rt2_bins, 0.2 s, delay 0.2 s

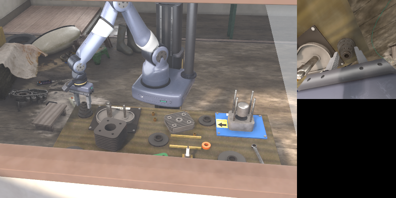R 401 -245 59, -1 0 -100, 0 -100 0, 51. Base. Camera 1474 539 961, -76 -32 -56, -37 93 -2

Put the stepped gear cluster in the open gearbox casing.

0 128 128 127 128 128 128 230 128 128 128
